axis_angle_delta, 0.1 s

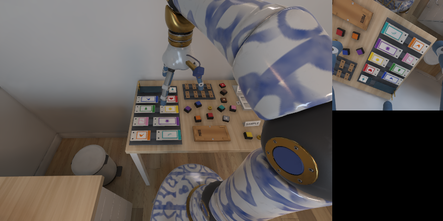R 375 127 299, 0 0 -100, 0 100 0, 142, tips 0 -82 147, 71 41 147, -71 41 147. Base. Camera 16 153 617, 62 1 -78, 2 -100 0

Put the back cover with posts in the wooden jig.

position: 0.0 0.0 0.0
base: 1.9 2.8 2.5
